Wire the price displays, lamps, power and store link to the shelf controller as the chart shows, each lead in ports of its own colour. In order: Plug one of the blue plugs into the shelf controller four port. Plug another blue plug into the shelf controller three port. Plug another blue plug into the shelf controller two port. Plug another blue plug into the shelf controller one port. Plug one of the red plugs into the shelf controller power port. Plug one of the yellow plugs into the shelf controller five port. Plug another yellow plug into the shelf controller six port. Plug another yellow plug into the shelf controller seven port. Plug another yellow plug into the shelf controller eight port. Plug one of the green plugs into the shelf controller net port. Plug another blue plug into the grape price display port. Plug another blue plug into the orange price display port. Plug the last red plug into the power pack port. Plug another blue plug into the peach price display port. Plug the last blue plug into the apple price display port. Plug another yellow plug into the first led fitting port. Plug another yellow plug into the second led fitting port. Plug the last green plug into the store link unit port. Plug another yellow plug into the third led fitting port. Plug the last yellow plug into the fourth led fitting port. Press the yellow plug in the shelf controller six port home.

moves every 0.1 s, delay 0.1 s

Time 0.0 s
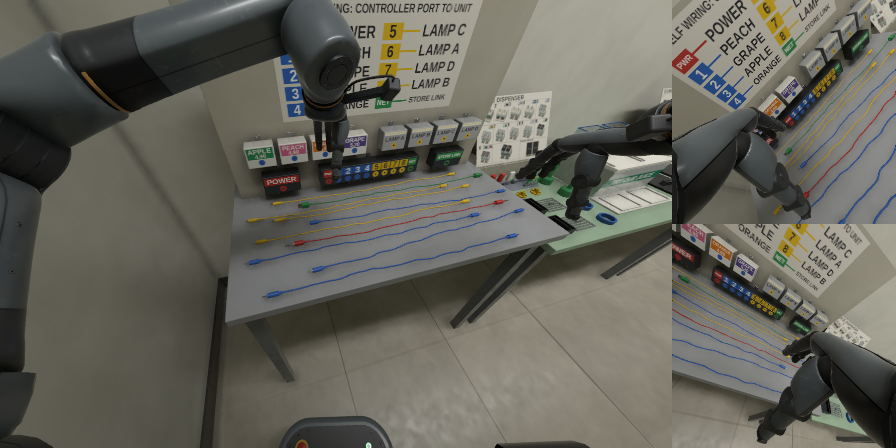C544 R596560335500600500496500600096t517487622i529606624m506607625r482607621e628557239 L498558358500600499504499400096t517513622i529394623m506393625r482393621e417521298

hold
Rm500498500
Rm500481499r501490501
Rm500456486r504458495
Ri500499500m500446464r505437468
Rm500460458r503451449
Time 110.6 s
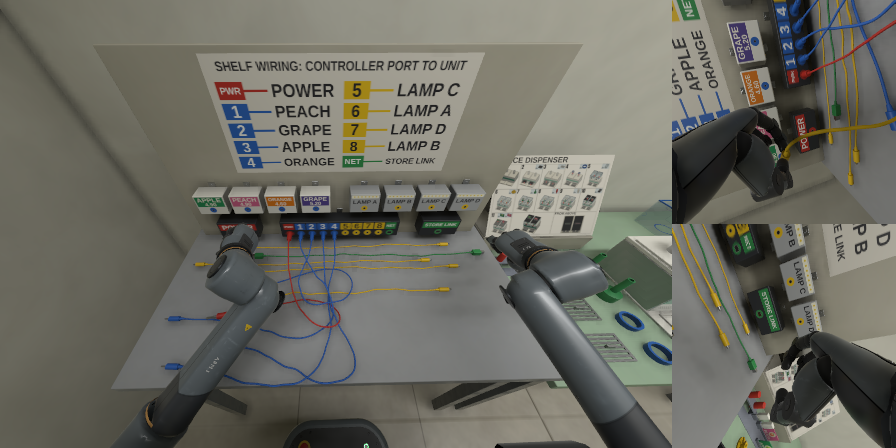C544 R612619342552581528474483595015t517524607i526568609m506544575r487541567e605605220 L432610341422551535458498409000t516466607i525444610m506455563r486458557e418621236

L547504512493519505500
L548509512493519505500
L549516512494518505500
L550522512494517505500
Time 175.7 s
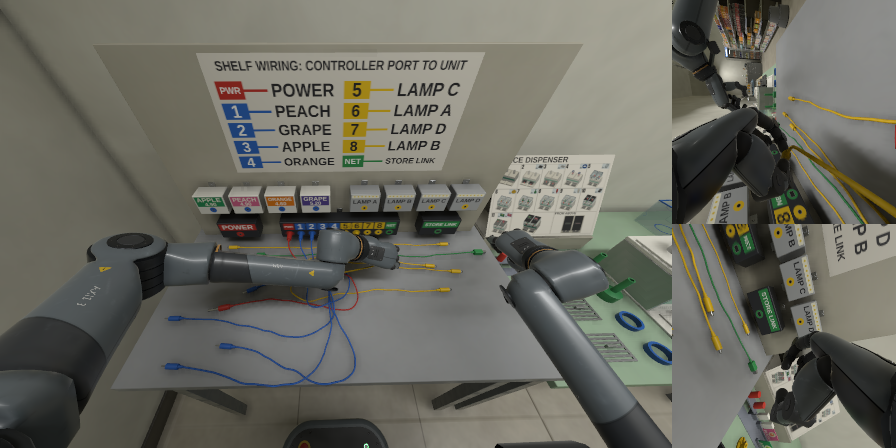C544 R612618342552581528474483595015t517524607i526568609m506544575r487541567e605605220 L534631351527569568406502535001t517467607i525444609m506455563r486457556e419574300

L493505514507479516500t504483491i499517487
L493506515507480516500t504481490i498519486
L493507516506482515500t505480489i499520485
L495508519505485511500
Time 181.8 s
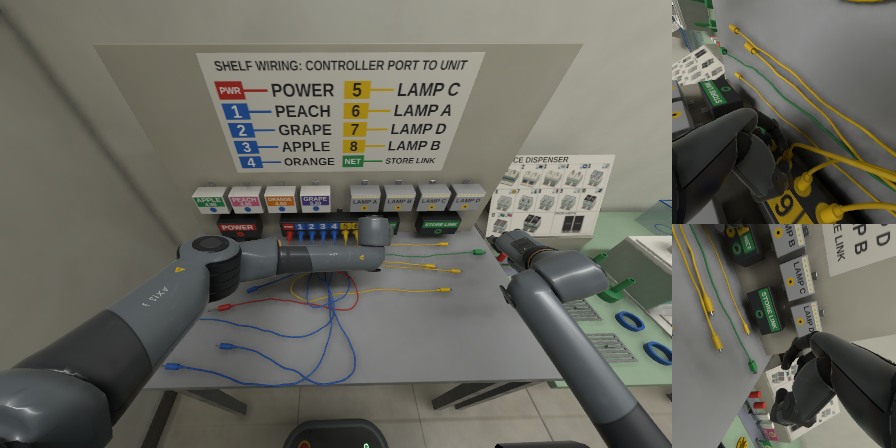C544 R612618342552581528474483595015t517524607i526568609m506544575r487541567e605605220 L527640380463560571409461486002t516468608i525445609m506455563r486457556e446578303

L500499500t500502500i500497500
L502497498t500503500i500497500
L503494495t501505500i501493500m500501502r500501501
L506489490t501509501i501489500m500501505r500501505e500493503
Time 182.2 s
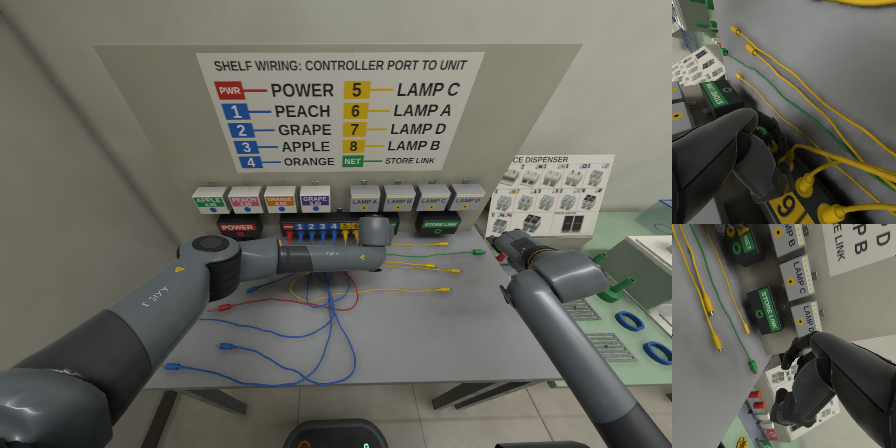C544 R612619342552581528474483595015t517524607i526568609m506544575r487541567e605605220 L527639379463560571409461486006t516471608i525442609m506455563r486457557e446578303

L508483485t501505500m500500506r500501505
L509476476t500501499m500500506r500501505
L508472470t500499499m500500506r500501505
L506475472r500501504
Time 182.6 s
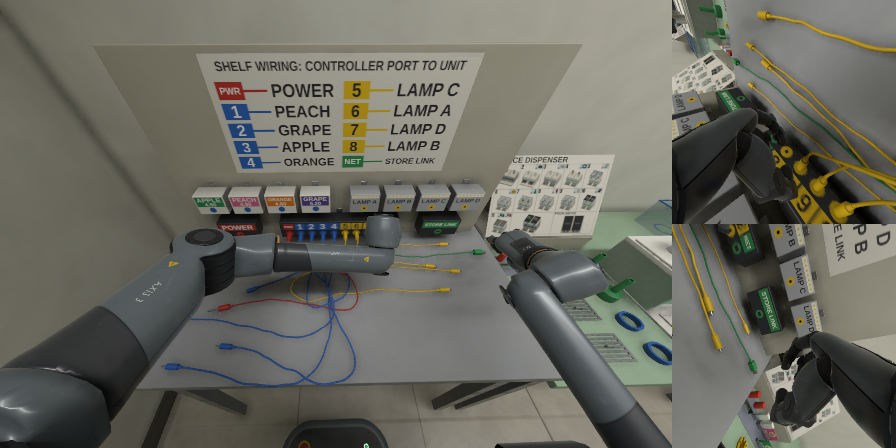C544 R612619342552581528474483595015t517524607i526568609m506544575r487541567e605605220 L531631371464560571409461486016t517477608i526432609m506456571r487459563e445575305

L503482479m500500503r500501503
L501491488
L500497497
hold
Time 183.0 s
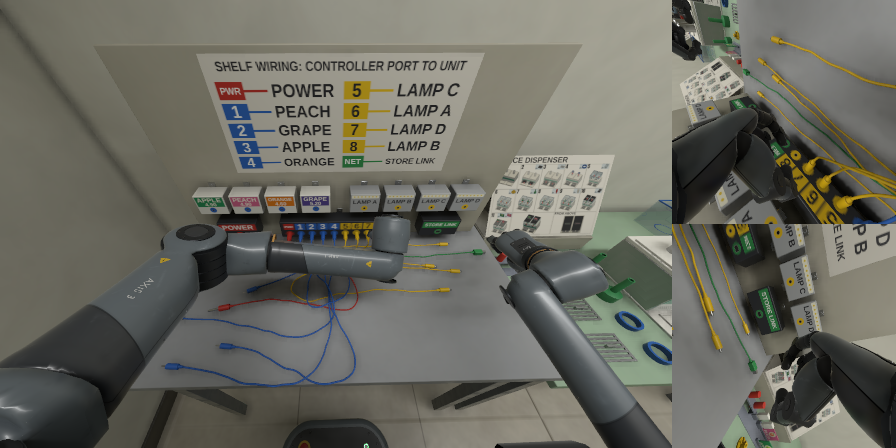C544 R612619342552581528474483595015t517524607i526568609m506544575r487541567e605605220 L532625363464560571409461486016t517476608i526432609m506456575r487460566e442573305

L500500500
hold
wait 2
Le501508497
L501500500e503525490
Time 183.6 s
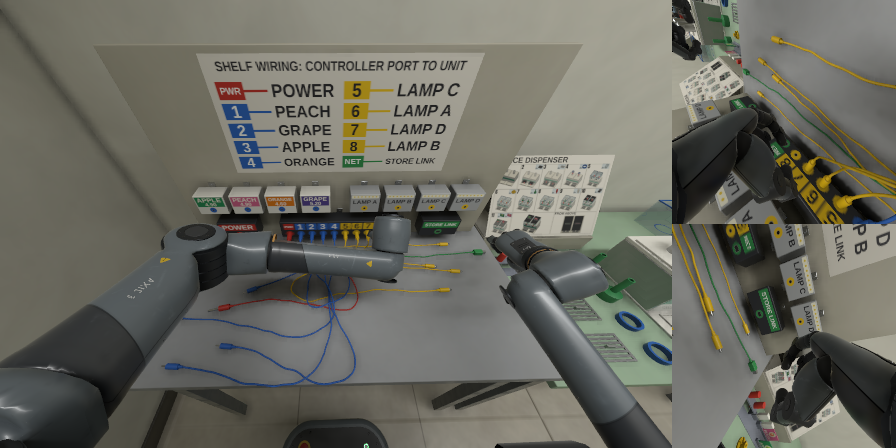C544 R612619342552581528474483595015t517524607i526568609m506544575r487541567e605605220 L532624363463560571409461486016t517476608i526432609m506456575r487460566e442573305

Le505538484
L501500499e508540480
Le511537478
Le514535476
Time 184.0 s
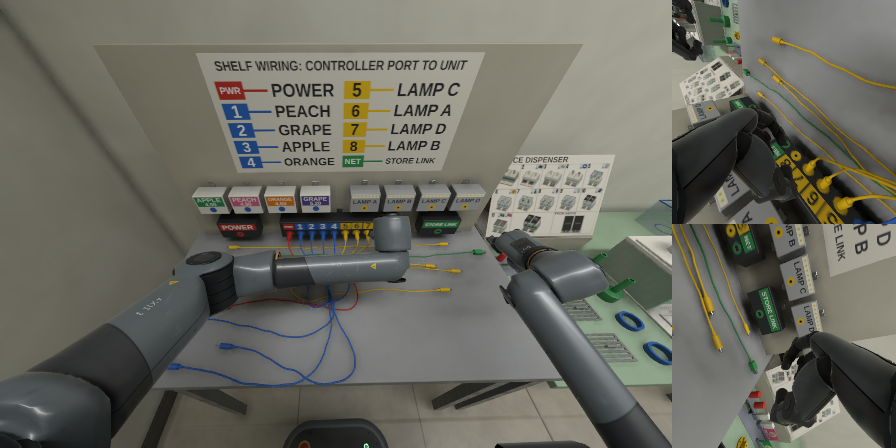C544 R612619342552581528474483595015t517524607i526568609m506544575r487541567e605605220 L533624363463561571409461486016t517476608i526432609m506456575r487460566e445587299

Le517533474
Le520529472
L500499499e521523473
Le514513483
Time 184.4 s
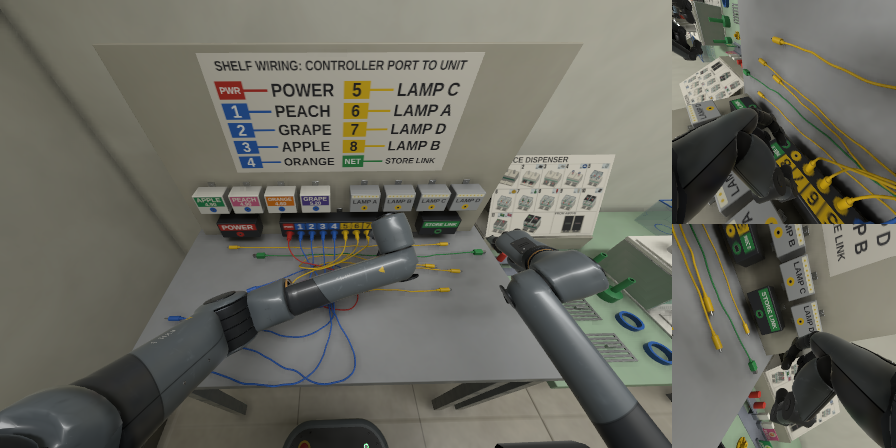C544 R612619342552581528474483595015t517524607i526568609m506544575r487541567e605605220 L532624363463561570409461486016t517476608i526432609m506456575r487460566e452601288

hold
hold
L500500500501500500500
L500500500
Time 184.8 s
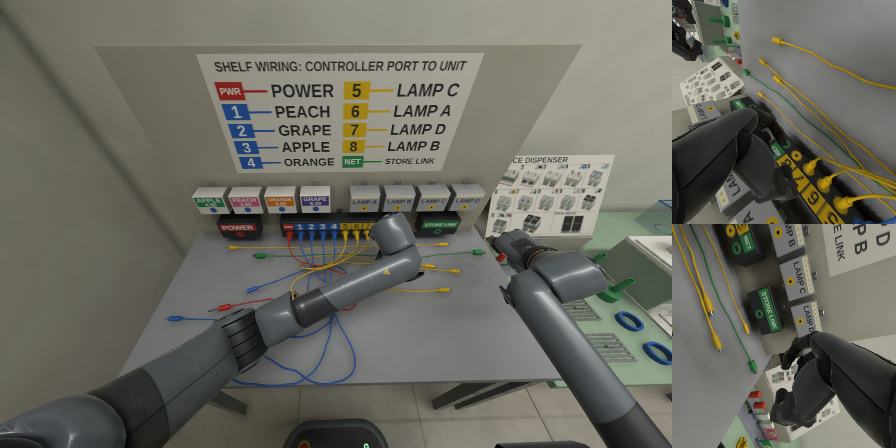C544 R612619342552581528474483595015t517524607i526568609m506544575r487541567e605605220 L532624363463560571409461486016t517476608i526432609m506456575r487460566e456605284

L496500500t500504500i500496500
L487501499501499500500t500510501i501490500e484500503
L473502499502498499500t500514508i501485508e467500506
L456503498503498499500t500512509i501488509e454505498
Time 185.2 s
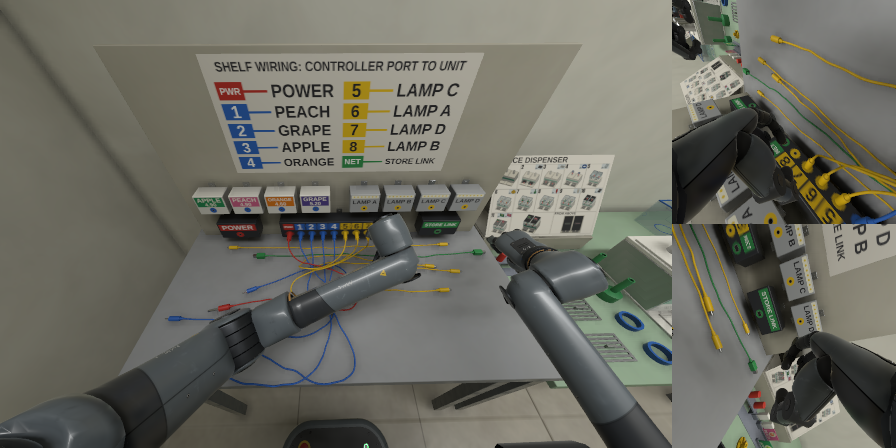C544 R612619342552581528474483595015t517524607i526568609m506544575r487541567e604605220 L529625363462559571409461485023t517481608i526427609m506456575r487460566e452605284

L443504497503497499500
L439504497504497498500
L439504497504497498500
L440504497504496499500
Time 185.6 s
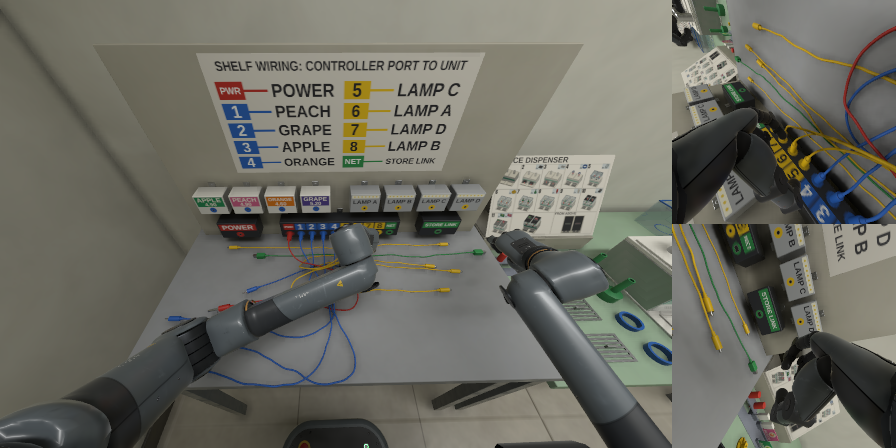C544 R612619342552581528474483595015t517524607i526568609m506544575r487541567e605605220 L507626362461556573409464479041t517493617i527415618m506456575r487460566e432609279

L440503498505496499500
L439504498505496499500
L439504497504496499500
L439504497504496499500
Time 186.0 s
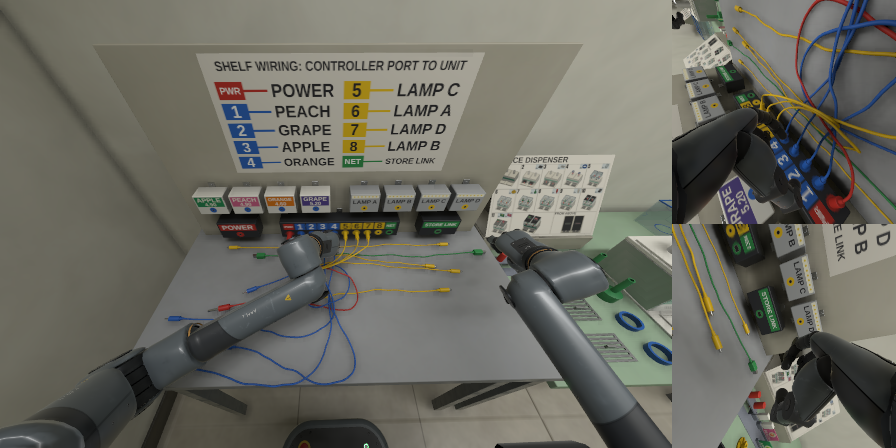C544 R612619342552581528474483595015t517524607i526568609m506544575r487541567e605605220 L480628360458552575410468472041t517493617i527415618m506456575r487460566e411609265

L440504498504496499500
L440504498504496499500
L439504498505496498500
L440504498505497498500
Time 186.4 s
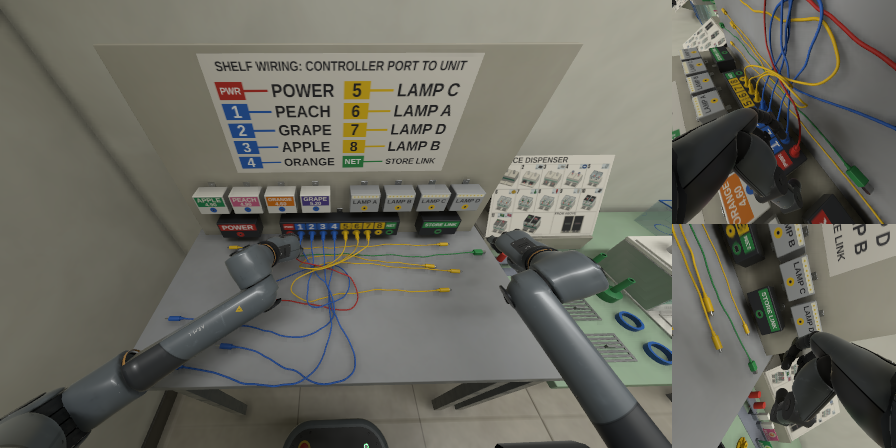C544 R612619342552581528474483595015t517524607i526568609m506544575r487541567e605605220 L452629358455548575411472465041t517493617i527415618m506456575r487460566e395604249

L440504497504497499500
L439504498504496499500
L442505500505496499500
L448507502504497499500
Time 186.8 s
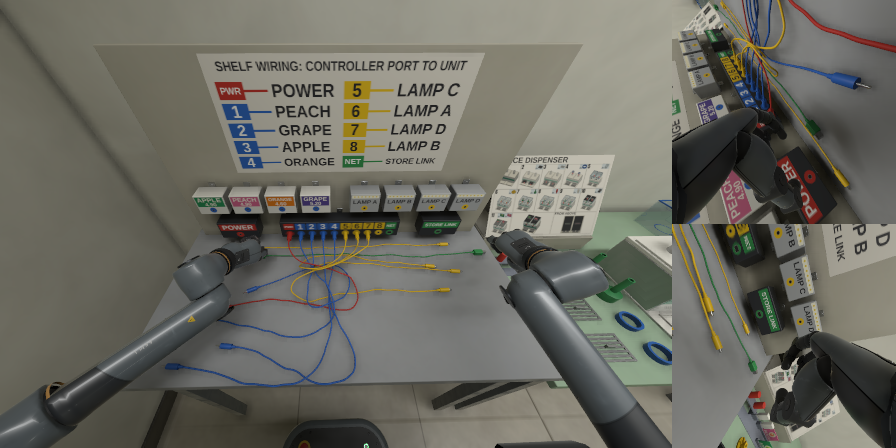C544 R612619342552581528474483595015t517524607i526568609m506544575r487541567e605605220 L425631357453544576412477458041t517493617i527415618m506456575r487460566e386596234

L458509507503497499500
L473513514502498500500
L487515518501499500500
L496513516
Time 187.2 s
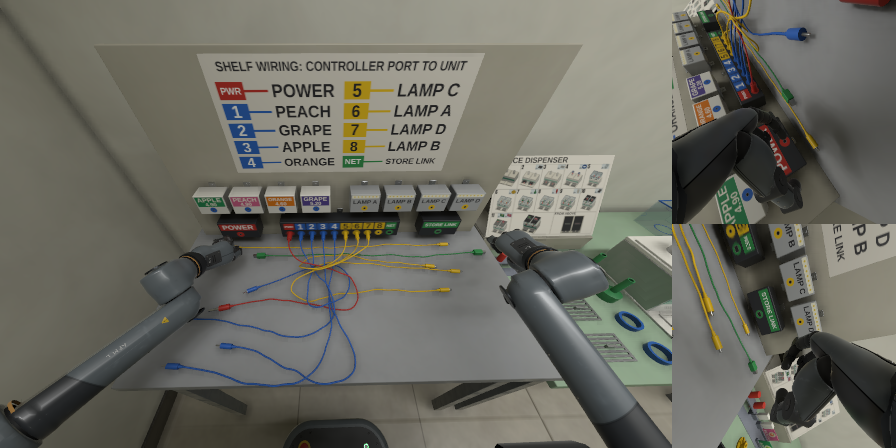C544 R612619342552581528474483595015t517524607i526568609m506544575r487541567e605605221 L406635360450541576413480454041t517493617i527415618m506456575r487460566e384594230

L500508511
L500504504
hold
hold
